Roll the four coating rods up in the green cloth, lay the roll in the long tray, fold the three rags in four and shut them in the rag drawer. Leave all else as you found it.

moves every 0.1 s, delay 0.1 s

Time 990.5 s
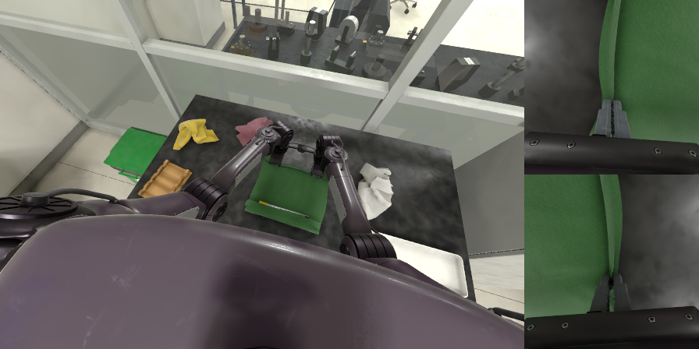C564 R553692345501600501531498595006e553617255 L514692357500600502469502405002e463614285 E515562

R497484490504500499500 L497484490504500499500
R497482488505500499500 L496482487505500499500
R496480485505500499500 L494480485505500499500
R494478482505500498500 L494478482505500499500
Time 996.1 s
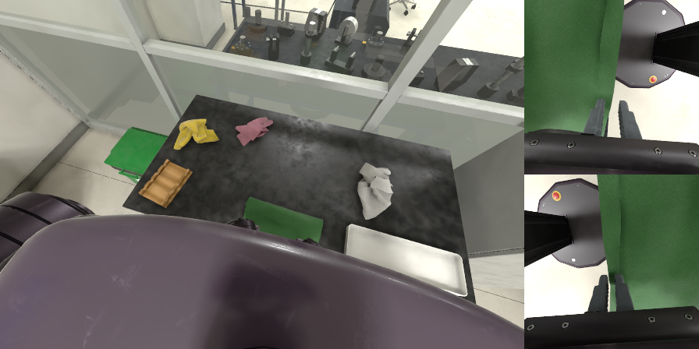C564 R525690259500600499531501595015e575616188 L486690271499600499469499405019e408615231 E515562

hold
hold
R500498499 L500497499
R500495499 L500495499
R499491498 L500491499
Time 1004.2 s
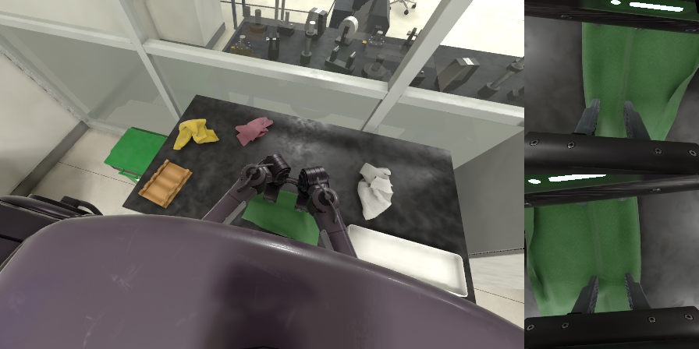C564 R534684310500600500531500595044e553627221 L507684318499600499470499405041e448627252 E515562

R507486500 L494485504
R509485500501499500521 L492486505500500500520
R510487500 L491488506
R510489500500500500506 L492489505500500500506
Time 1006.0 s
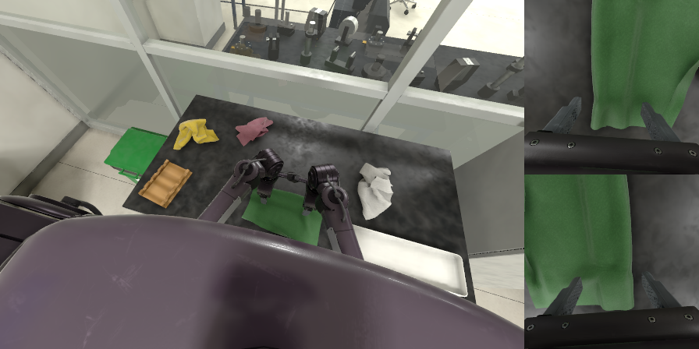C564 R540685311500600500529500596085e553627221 L503685322500600500470500405085e447627252 E515562

R500514499 L500514499
R500512499 L501512499
R500510499 L500510499
R500507500 L499507499
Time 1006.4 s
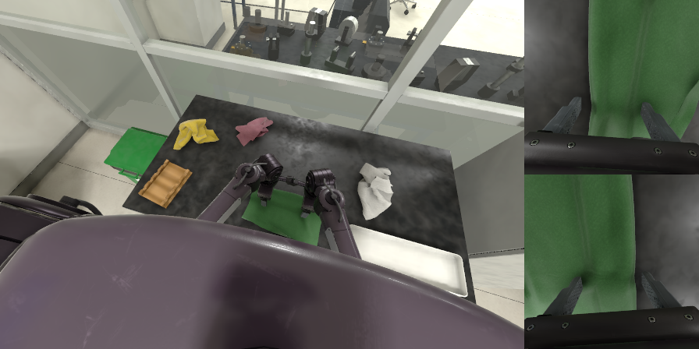C564 R540691311500600500529500596085e553627221 L503691322500600500471500404085e446627253 E515562

R500505499 L499505499
R500503499 L500503499
hold
hold
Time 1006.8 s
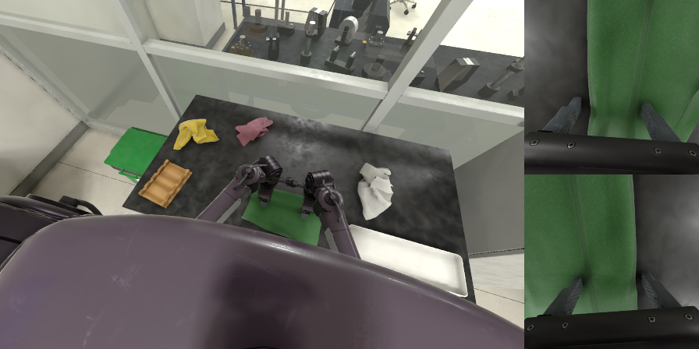C564 R540693311500600500529500596085e553627222 L503693322500600500471500404085e446627254 E515562

hold
R499499499500499499493 L500499499500500500493
hold
R500500499500500500500
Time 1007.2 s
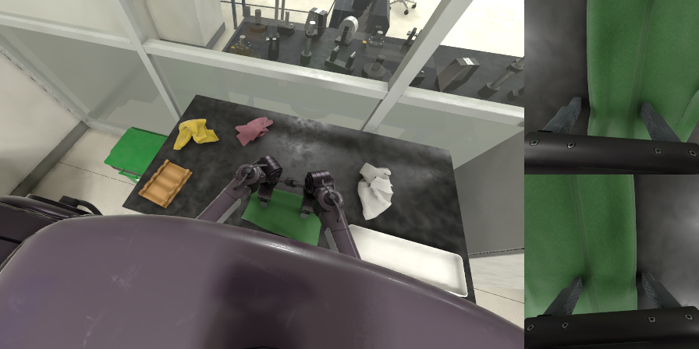C564 R540693311501600500528500596085e553627222 L503693322500600500471500404081e446627254 E515562

L500500499500500500495
R500499499500500500495
hold
hold
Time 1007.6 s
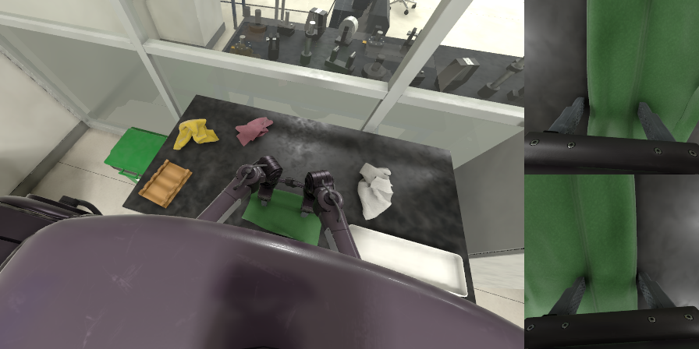C564 R540693311500600500528500596076e553627222 L503693322500600500471500404076e446627254 E515562

R500500499501500500493 L499499500500500500493
hold
R499499499500500500497 L500499499
R500499499500500500493 L500500499500500500493
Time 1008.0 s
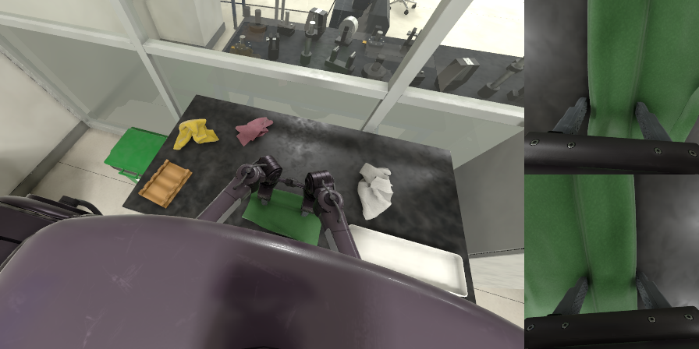C564 R540693311500600500528500596066e553627222 L503693322500600500471500404069e446627254 E515562

R500500500500500500493 L500500499
L500499499501500500497
hold
hold
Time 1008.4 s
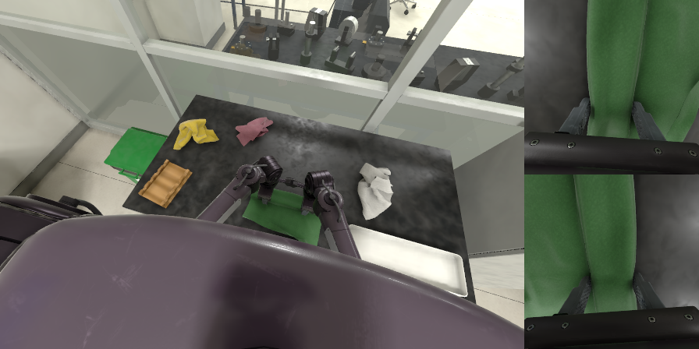C564 R540693311500600500528500596059e553627222 L503693322500600500471500404059e445627254 E515562

hold
R500499499500500500493 L500500499500500500493
hold
R500500499500500500497 L500499499500500500497
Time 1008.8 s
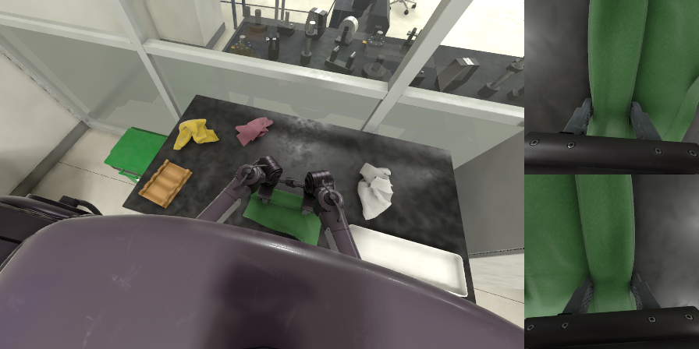C564 R540693311500600500528500596052e553627222 L503693322500600500471500404052e445627254 E515562

hold
hold
R499499499501500500493 L500499499500500500493
hold
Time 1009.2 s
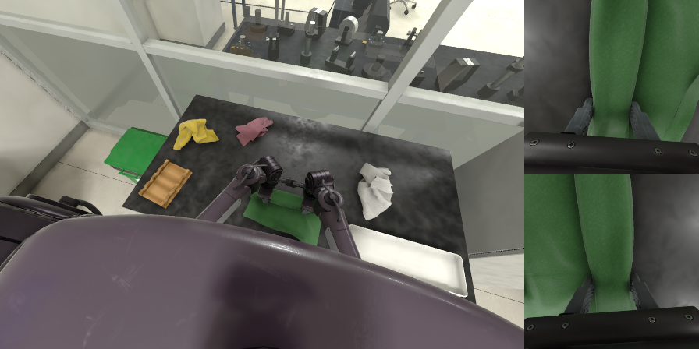C564 R540693311500600500528500596044e553627222 L503693322500600500471500404048e445627254 E515562

L500499500500500500497
hold
hold
L499500499
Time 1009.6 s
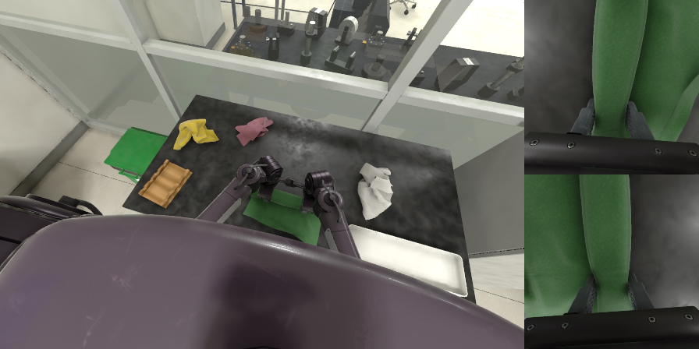C564 R540693311500600500528500596043e553627222 L503693322500600500471500404040e446627254 E515562

hold
hold
L500499499500500500503
hold
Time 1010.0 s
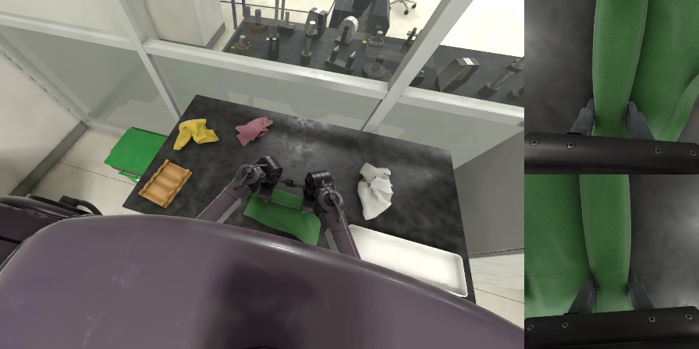C564 R540693311500600500528500596043e553627222 L503693322500600500471500404040e446627254 E515562

hold
hold
hold
L499500499500500500497
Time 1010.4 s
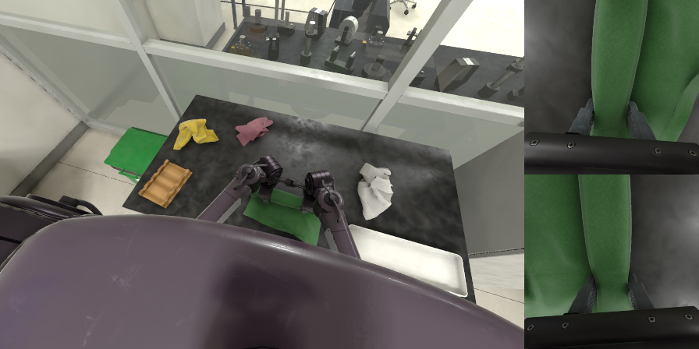C564 R540693311500600500528500596043e553627222 L503693322500600500471500404043e446627254 E515562

hold
L500500499500500500509
L500499499
hold
hold
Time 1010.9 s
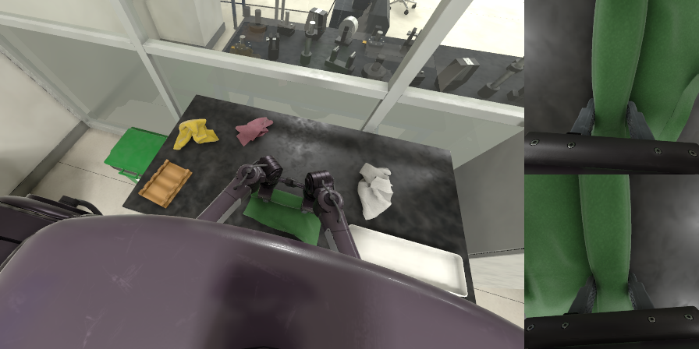C564 R540693311500600500528500596043e553627222 L503693322500600500471500404042e446627254 E515562

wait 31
R500500499500500500493 L500500499500500500493
hold
L500499500
hold
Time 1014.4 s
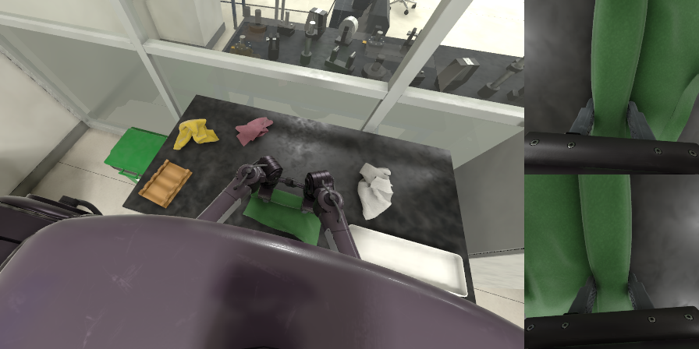C564 R540693311500600500528500596043e553627222 L503693322500600500471500404042e446627254 E515562

R500499500500501500497
hold
R500500499500500500493 L499500499501500500493
hold
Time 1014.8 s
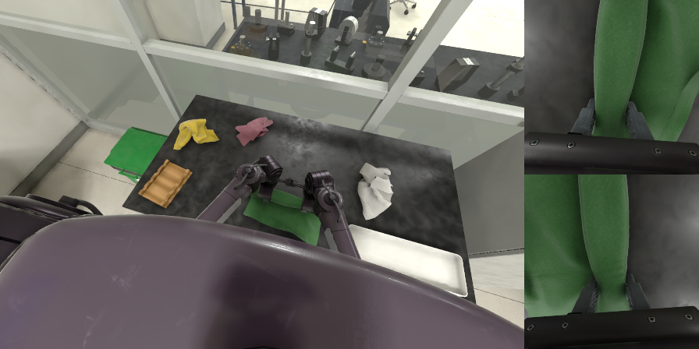C564 R540693311500600500529500596036e553627222 L503693322500600500471500404040e446627254 E515562

R500499499500500500493
hold
hold
hold
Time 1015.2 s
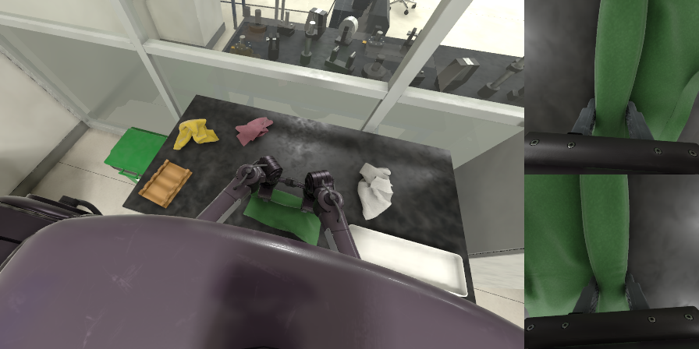C564 R540693311500600500528500596035e553627222 L503693322500600500471500404039e445627254 E515562

hold
hold
L500500499
hold
hold
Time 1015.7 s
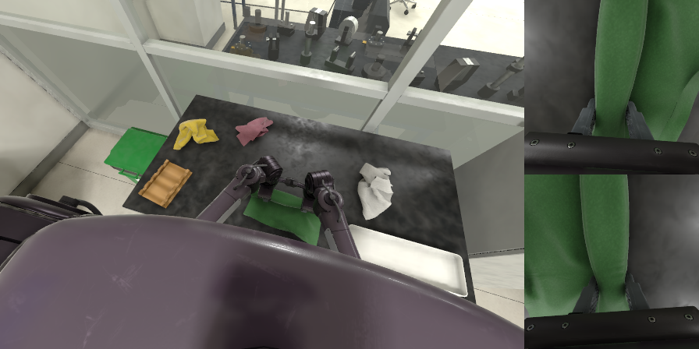C564 R540693311500600500528500596035e553627222 L503693322500600500472500404039e445627254 E515562

hold
L500499499
R500498500
R500496500 L500496499
R500493500 L499493499
R500489499 L499489498
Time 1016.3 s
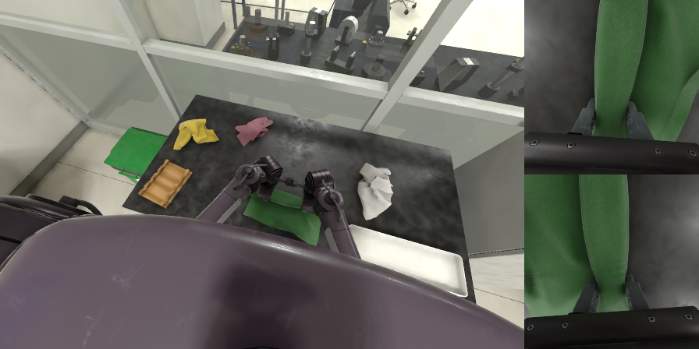C564 R540692311500600500528500596035e553627222 L503692322500600500472500404039e445627254 E515562

R500486499501501500500 L500486498
R500482499502501499500 L500483498501500499500
R500479499503501499500 L499479499502501499500
R500475499503501499500 L499474498503501499500
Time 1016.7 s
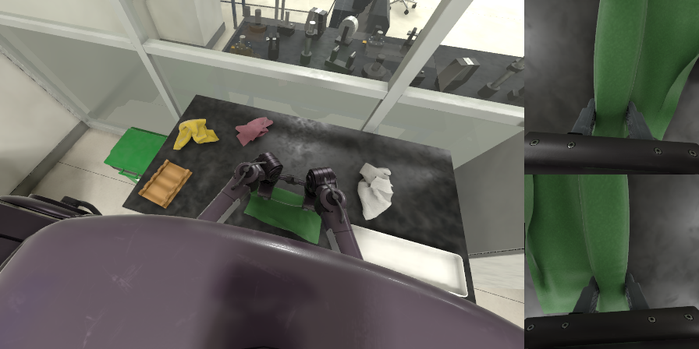C564 R540686311501600501528498596035e554627221 L503686322501600502472502404039e446627252 E515562

R500472498504500499500 L499472498503500500500
R500472498504500499500 L499473498503500500500
R500473500503501499500 L500474499503500499500
R501475504503501499500 L500475503503500499500
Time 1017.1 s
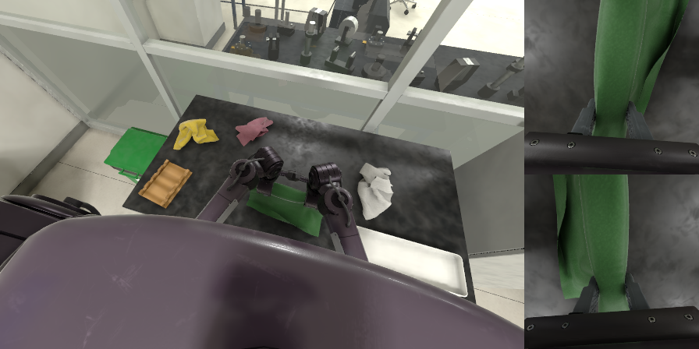C564 R540674310502600507528493596035e555627218 L503674322502600507472507404039e445627249 E515562

R502476508503500500500 L501477508502501500500
R503477513503500500500 L503478512502501500500
R504478516503501499500 L504479515502500500500
R505480516503501499500 L504481516503500500500
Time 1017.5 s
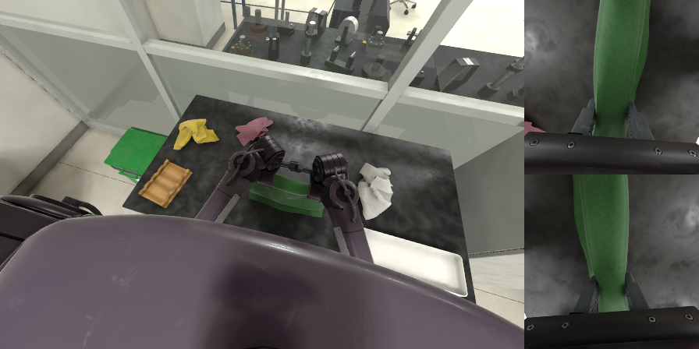C564 R541663316503599511528488595035e556627223 L504663327503599511472511405039e449627252 E515562

R504484515 L504484515
R503489511502500500500 L502488510501500499500
R501492506 L501493506501500499500
R500495501
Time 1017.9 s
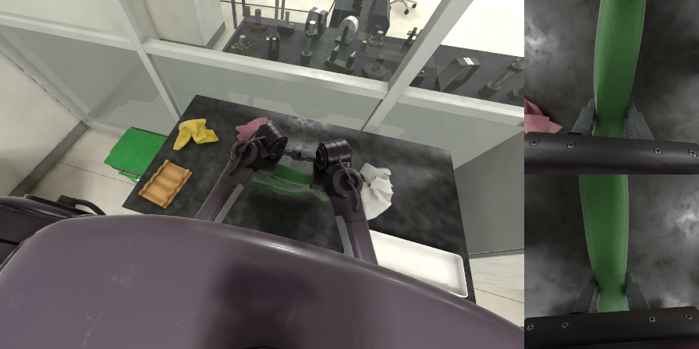C564 R543658321504599513528486595035e555626227 L505658332504599513472513405039e452626255 E515562

L500498499
hold
hold
R500499500
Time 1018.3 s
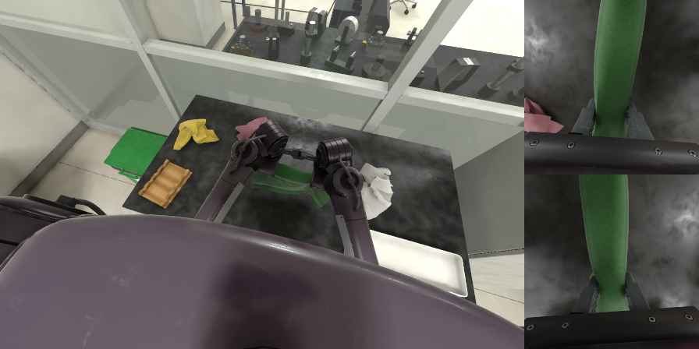C564 R543658321504599514528486595035e556626227 L506658333504599513472514405039e452626255 E515562

hold
hold
hold
hold
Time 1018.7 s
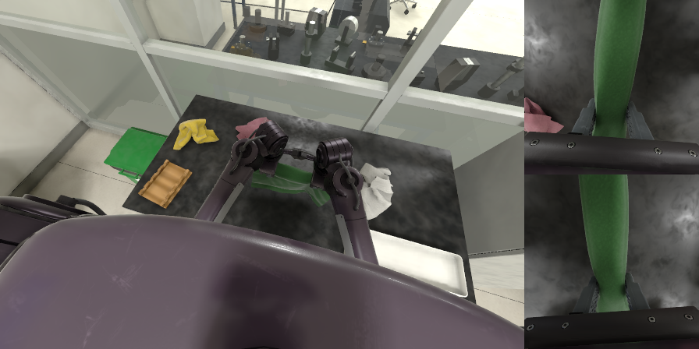C564 R543658321504599514528486595035e555626227 L506658333504599513472514405039e452626255 E515562

hold
hold
hold
hold
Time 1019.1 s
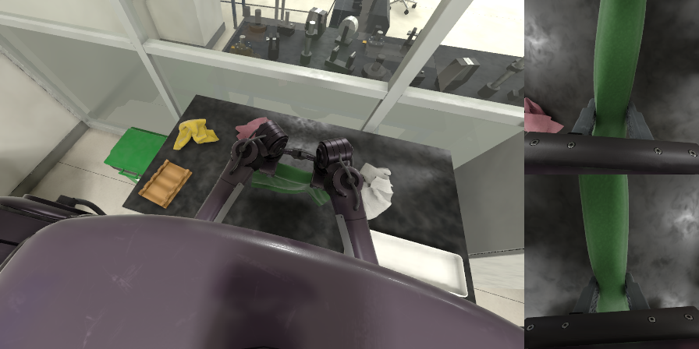C564 R543658321504599514528486595035e555626227 L506658333504599513472514405039e452626255 E515562

hold
hold
hold
R499500498 L499501499
R499503498 L499503498
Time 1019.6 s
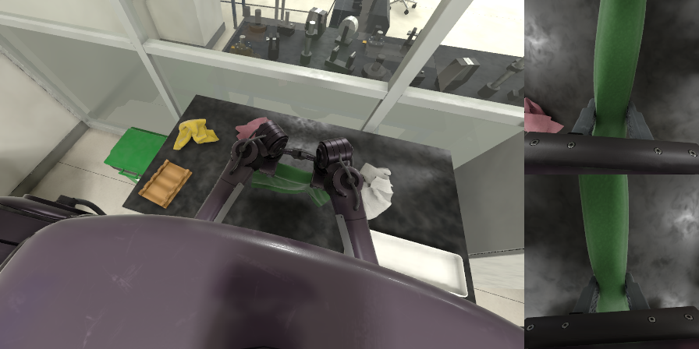C564 R543658321504599514528486595035e555626227 L506658333504599513472514405039e452626255 E515562

R499507497 L499507496
R499509494 L498510494
R498510492500501500500 L497510491
R497509489 L497509489500500501500
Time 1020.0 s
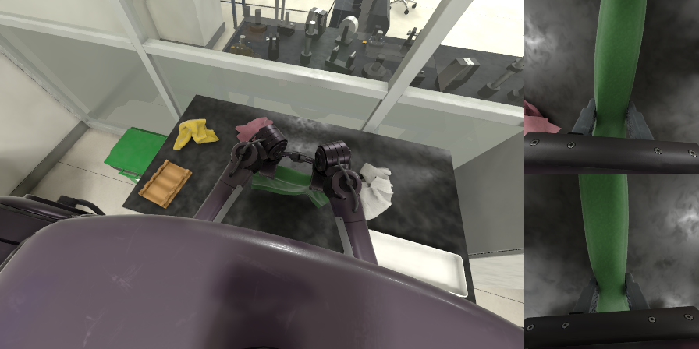C564 R543661320504599514528486595035e556626225 L505661331504599513472514405039e450626254 E515562

R496507485499501501500 L496507485499501501500
R495505482 L495506482
R495504481499500500500 L495505480499500500500
R495505480499500500500 L495505479
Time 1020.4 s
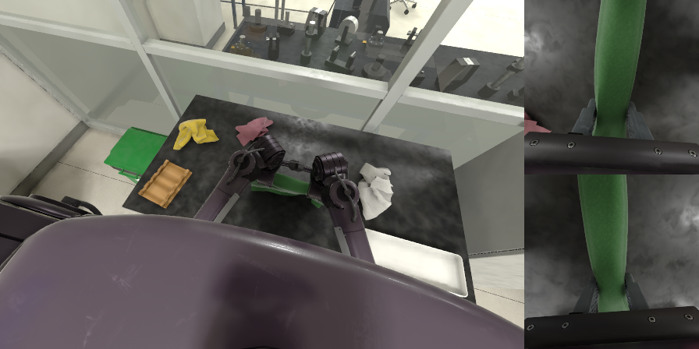C564 R541665314503599512528487595035e557627220 L504665326503599512471513405039e446627250 E515562

R495505480498501501500 L495506480498500501500
R495506482 L495508481
R496510483499500501500 L495511483498500500500
R496513484498500501500 L495513484498500500500
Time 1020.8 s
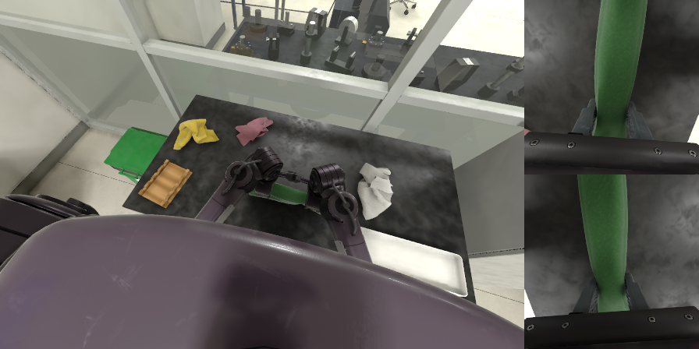C564 R539668306503599510528490595035e558626214 L502669318502599510472510405039e442627245 E515562

R496514485 L495515484498500501500
R496516485499501500500 L495516484
R496517485499501500500 L496517485498501501500
R496516485498501501500 L496517485
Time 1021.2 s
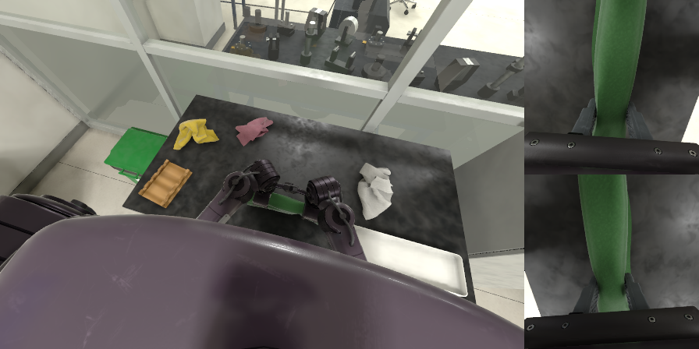C564 R537675300502600507528492596035e559626208 L500676311502600508472508404038e438626242 E515562

R496515486 L496516485498500500500
R496515486499500501500 L496515485498500500500
R497513486498500501500 L496513485498500501500
R496511486 L496511485498500501500
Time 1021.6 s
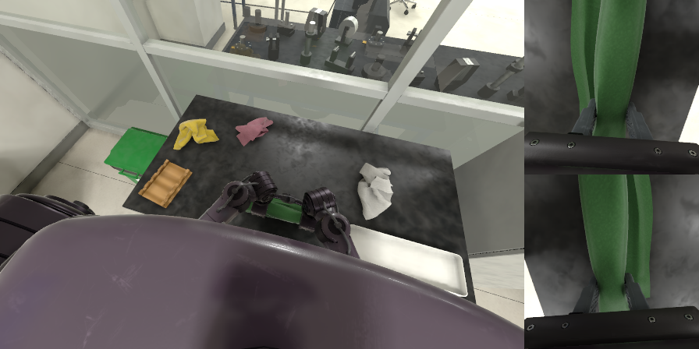C564 R535684293501600504528496596035e559625203 L498684304501600504471504404038e433625239 E515562

R496509486499501500500 L496510486
R496508486499501500500 L496509486498501500500
R497507487498500501500 L496507486
R498506489 L497507488498500501500
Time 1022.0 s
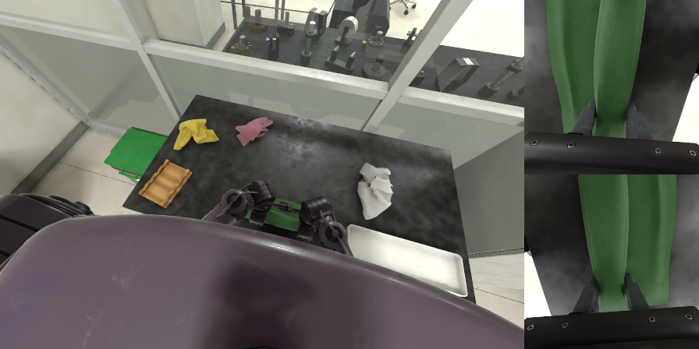C564 R534689287501600501528498596035e560624200 L496689298501600501471502404038e430624237 E515562

R498506493 L498506492
R499506495500501500500 L499506495
R499504497 L499505497
R499503498 L499504497
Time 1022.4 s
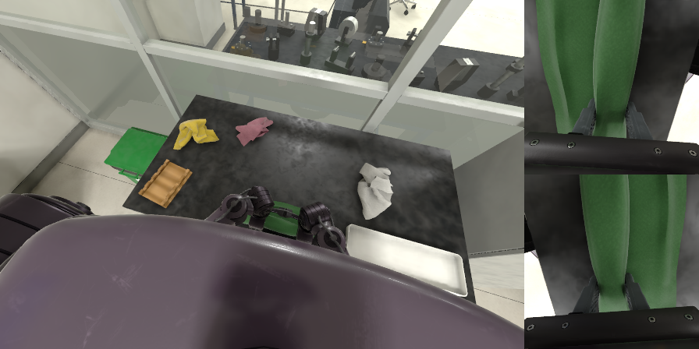C564 R533692284500600500528500596035e560623199 L496692296500600500471500404038e429624237 E515562

L499504497
R499500499 L499504498
L499504498
hold
hold
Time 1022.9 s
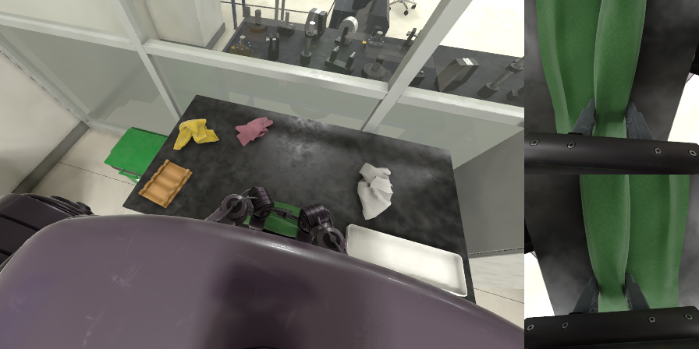C564 R533693284500600500529500596034e560623199 L496692296500600500471500404038e429624238 E515562

L500500499
hold
R500500499
L500500499
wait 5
L499501499
L499503498
R500499500500500500508 L499504498
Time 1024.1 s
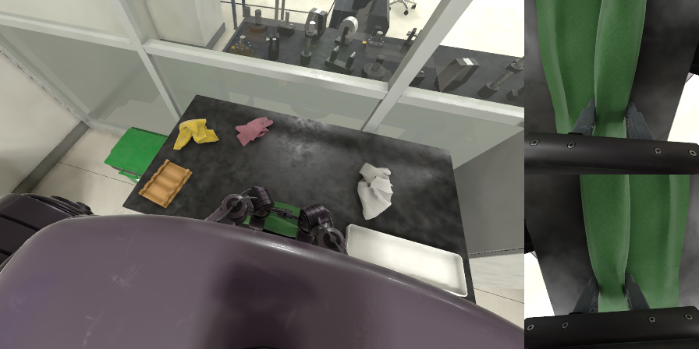C564 R533693284500600500529500596034e560623199 L496692296500600500471500404038e429624237 E515562

hold
R500500500500501500523 L499503498500500500519
hold
R499499499
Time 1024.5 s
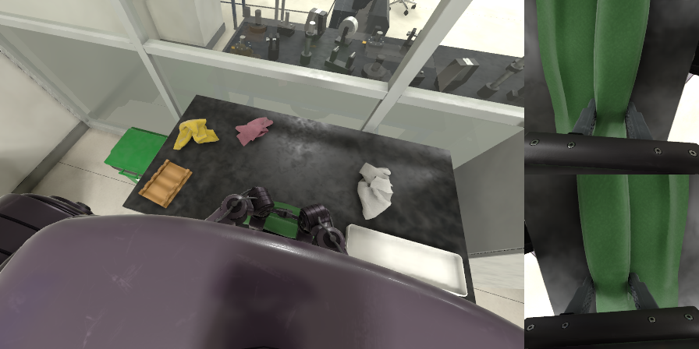C564 R533693284500600500529500596056e560623199 L496692296500600500472500404038e429624237 E515562

hold
R500499499
hold
R500499499500500500508 L500498499500500500508
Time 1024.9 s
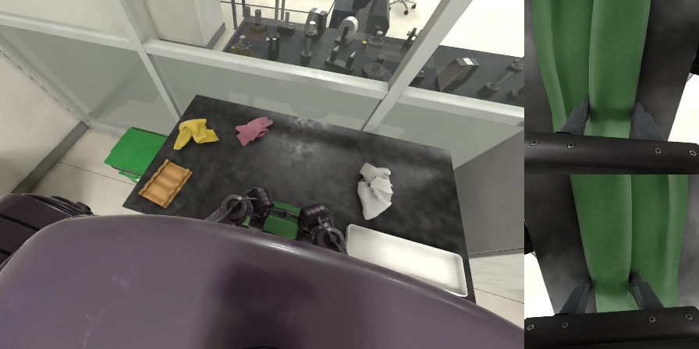C564 R533692284500600500529500596057e560623199 L496693295500600500471500404057e429624237 E515562

hold
hold
hold
hold
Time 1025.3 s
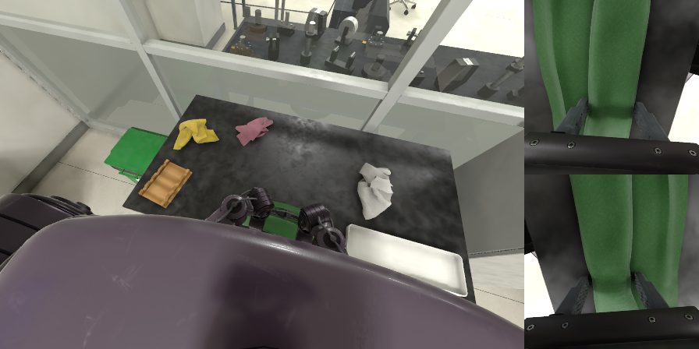C564 R533692284500600500529500596065e560623199 L496692295500600500471500404065e429624237 E515562

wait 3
R500497499 L500497500
R500493499 L500494500
R500488499 L499489499
R500484500 L499484499
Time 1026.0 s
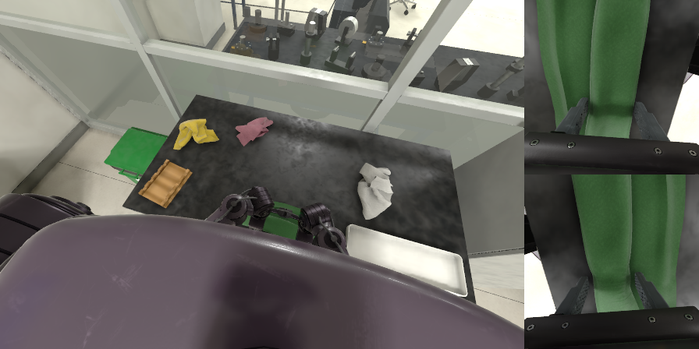C564 R533689284500600500529500596065e560623198 L496690295500600500471500404065e429624236 E515562

R500483499 L500482499
R499483499 L500483499
R500487499 L500488500
R500492501500499500493 L500493501500500500493
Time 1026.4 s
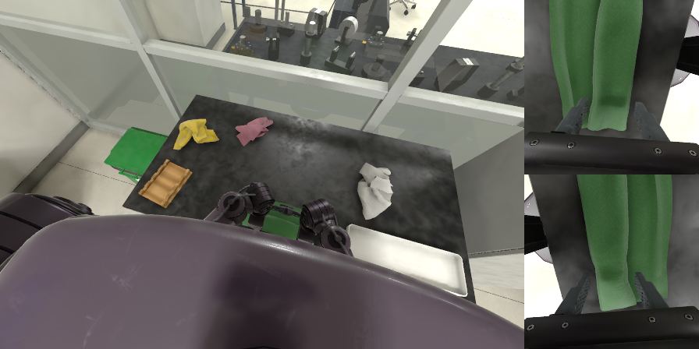C564 R533683284500600500529500596065e560623198 L496683295500600500471500404065e431624234 E515562

R501497506 L501497505
R503500512 L503499511
R505501518 L505501518
R507501523500500500493 L506502523
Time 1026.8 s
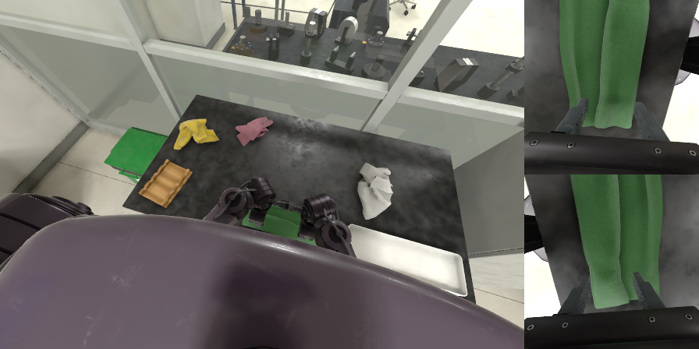C564 R534682288500600500528500596058e559624200 L497682299500600500471500404064e434625235 E515562

R507501524 L506502523500500499493
R507502522500500500493 L505502521
R505503518 L505503517501500500493
R503504513500500499493 L503505513
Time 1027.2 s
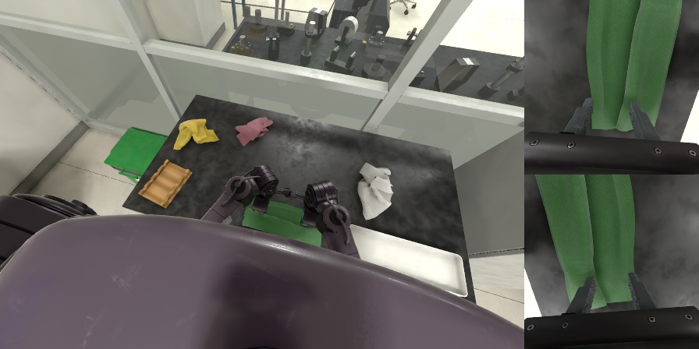C564 R537683298500600500529500596046e555626208 L499684309500600499471500404045e440626240 E515562

R503506510 L502506510500500500493
R502506507500500500493 L502506507
R501505504 L501505504501500500493
R501503502501500500493 L500503501
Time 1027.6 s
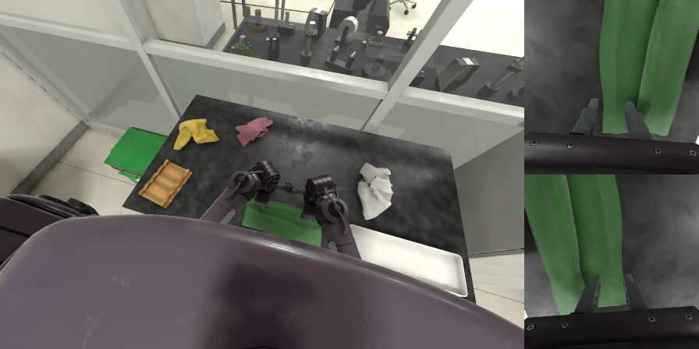C564 R538686302500600499528501596032e554627213 L500686313500600500471500404031e443627245 E515562

L500501500500500500493
R500500499500500500494
L500499500500500500496
hold
